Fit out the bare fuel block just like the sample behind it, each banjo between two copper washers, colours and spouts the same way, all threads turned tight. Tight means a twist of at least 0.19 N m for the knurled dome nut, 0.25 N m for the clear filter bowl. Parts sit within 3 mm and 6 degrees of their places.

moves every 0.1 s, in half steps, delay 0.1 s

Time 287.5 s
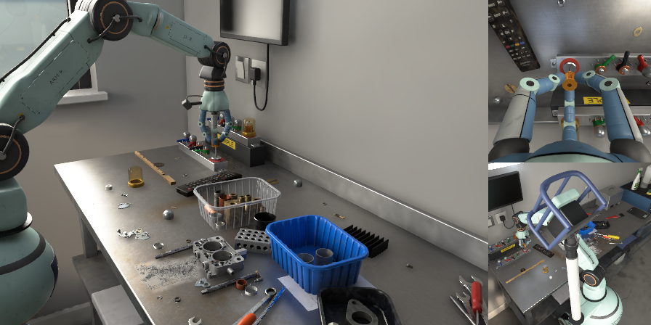C520 R479601578500600500497500600019t500484647i515509646m484509646e421510519

R500512500m507496497
R498510500
R498510500t500504499i496497499m505498498
R500512500i496497498
R500512500t500505498i495496498m506497497
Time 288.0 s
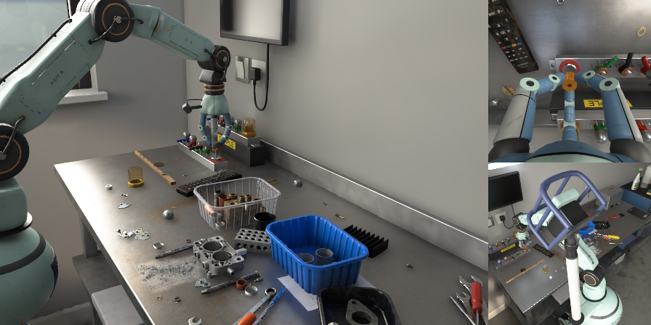C520 R479604578500600500497500600019t500484647i515509646m483509646e422511519

R498512500i494496497m507496496
R498510500i495497498m506496497
R500510500i495496498
R500512500i495496497m507496497
R500512500
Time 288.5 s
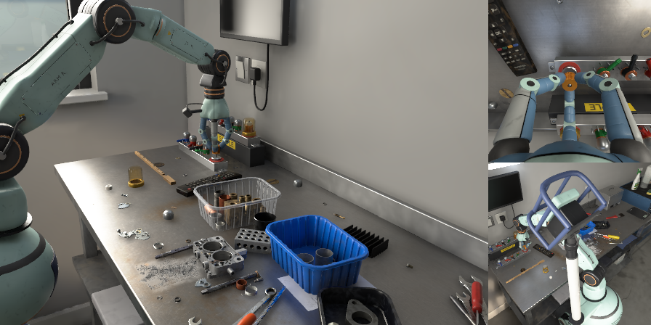C520 R479607578500600500497500600019t500484647i515509647m483509646e422512520

R498510500
R498510500t500503498i497497498m505497498
Rt500501500i499499500m502499500
Rt500499500i501501500m499501500
R500500498t500497500i503502500m497502500
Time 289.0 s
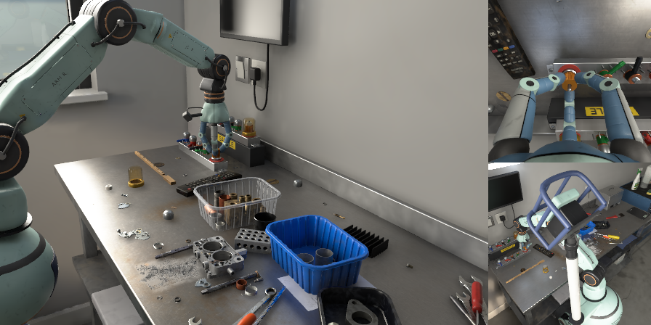C520 R479610578500600500497500600019t500483647i515509646m483509646e423513520

Rt500496500i504502500
R500500500
Rt500497500
Rm501500500
hold
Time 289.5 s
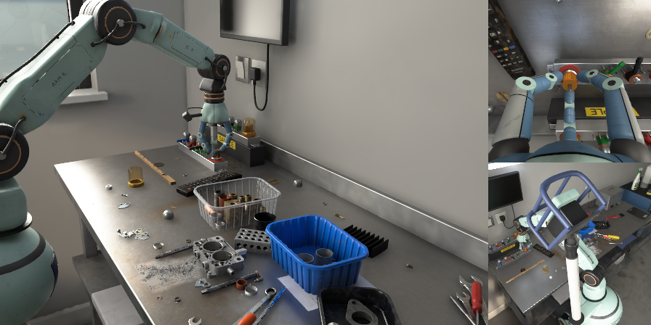C520 R479610578500600500497500600028t500478647i519511647m480511646e423513520

hold
R498464498t500499500i501500500m499500500
R491434493500498500500m499500500
R458442474500494500500
R424470452500490500500
R409486443500488500500
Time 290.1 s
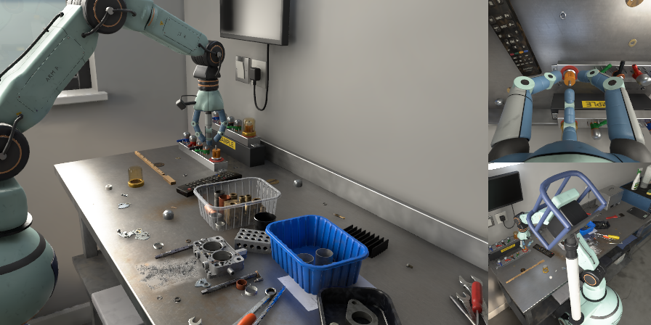C520 R472599574500600500494500600029t500477647i520511647m480511646e418506516

R407494441498488500500
R407498439498488502500
R407500441500488502500
R407500441500488502500
R405500441498488502500
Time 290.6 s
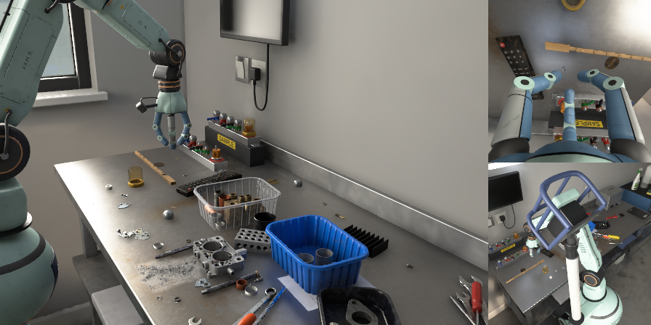C520 R447598557501600501483499598030t500477647i520511647m480511646e402490501

R407500443498488502500
R407504441500488502500
R407510441500488502500
R409520443498488502500
R420540450498488502500
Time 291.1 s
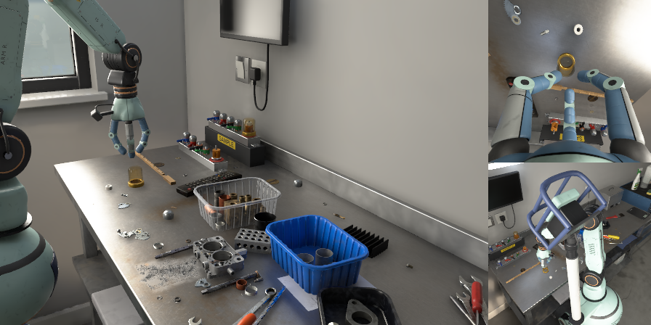C520 R421600541501600501471500596030t500477647i520511647m480511646e387482484

R432560457500488502500
R458568474500492502500
R483564490500494502500
R496540498
R500514500500500500500
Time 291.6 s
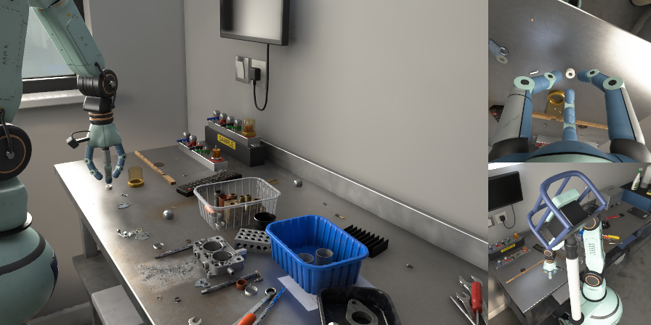C520 R409615533500600500463500593030t500477647i520511647m480511646e387482485

hold
R500498500
R500502500
R500520502
R498536502
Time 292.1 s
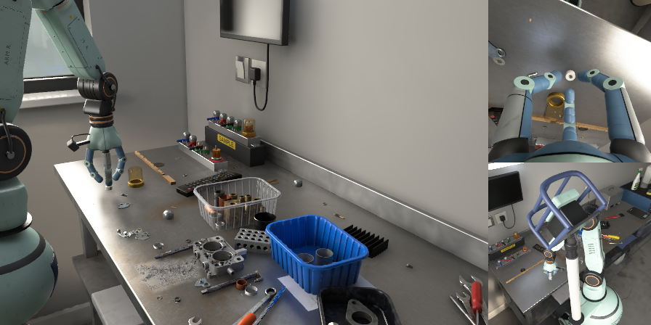C520 R409617533500600500464500593030t500477647i520511647m480511646e388482486

R500528502
R500510500
hold
Rt500504500i496498500m504498500
hold
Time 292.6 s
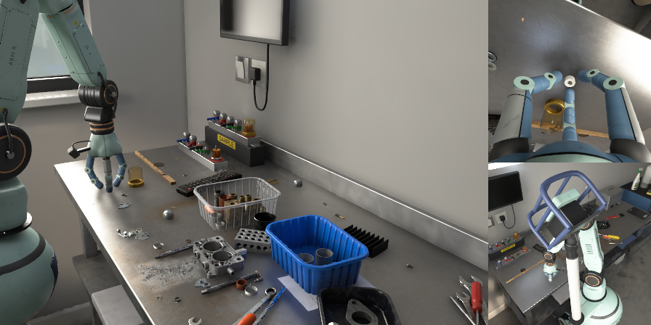C520 R408621533500600500464500593029t500478646i520511646m480511646e390484491

Rt500505500
Rt500504500i496498500m504498500
Rt500504500i496498500m504498500
Rt500504500m504498500
Rt500504500i496498500m504498500
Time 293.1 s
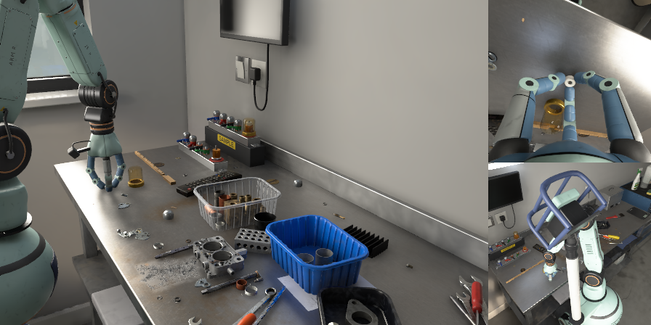C520 R408621533500600500464500593016t500484646i514508646m486508646e390484491

Rt500499500i500500501m501500500
Rt500502499i496498498m504498498
Rt500504497i493496496m507496496
Rt500505498
Rt500505498
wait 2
